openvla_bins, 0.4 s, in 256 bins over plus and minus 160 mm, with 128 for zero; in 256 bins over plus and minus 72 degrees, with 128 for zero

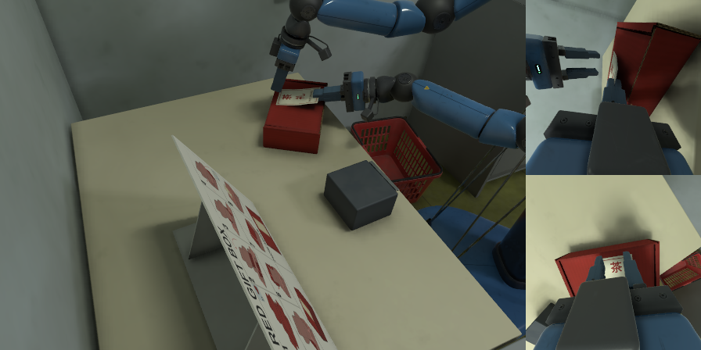R 42 -251 1105, -25 64 73, 19 -71 68, 36. L 149 -217 1111, -95 3 30, 24 71 67, 0. Base. Camera 1537, 0 -70 -72

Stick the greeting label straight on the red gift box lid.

128 141 142 128 128 128 97 128 129 129 128 128 128 0 128 128 128
